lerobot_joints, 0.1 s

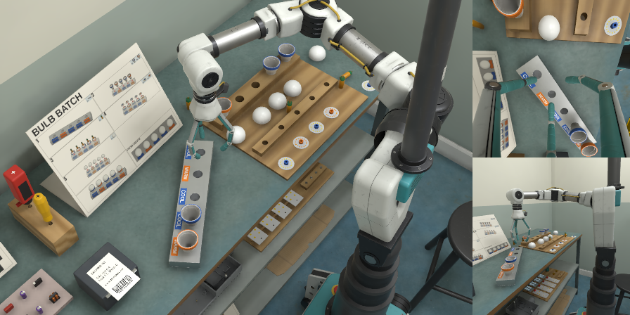R joints 103 20 -95 85 -82 88 97, 541 32 110, 0 1 -100, -84 54 0, 70, tips 0 -42 199, 36 21 199, -36 21 199. Torso joints 292. Base. Camera -160 900 1488, 35 -50 -79, -82 -57 0
{"j1.pos": 102.9, "j2.pos": 20.0, "j3.pos": -95.3, "j4.pos": 84.8, "j5.pos": -82.2, "j6.pos": 87.9, "j7.pos": 96.9, "grip.pos": 40, "thumb_x.pos": 0.0, "thumb_y.pos": -41.6, "thumb_z.pos": 199.4, "index_x.pos": 35.7, "index_y.pos": 20.7, "index_z.pos": 199.4, "middle_x.pos": -35.6, "middle_y.pos": 20.6, "middle_z.pos": 199.2, "t1.pos": 292.3, "forward.pos": 0.0, "left.pos": 0.0, "turn_left.pos": 0.0}

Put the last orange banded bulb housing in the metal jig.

{"j1.pos": 103.0, "j2.pos": 26.2, "j3.pos": -95.5, "j4.pos": 84.0, "j5.pos": -82.7, "j6.pos": 89.3, "j7.pos": 88.0, "grip.pos": 40, "thumb_x.pos": 0.0, "thumb_y.pos": -41.5, "thumb_z.pos": 199.1, "index_x.pos": 36.1, "index_y.pos": 20.8, "index_z.pos": 199.5, "middle_x.pos": -35.5, "middle_y.pos": 21.4, "middle_z.pos": 199.2, "t1.pos": 292.3, "forward.pos": 0.0, "left.pos": 0.0, "turn_left.pos": 0.0}
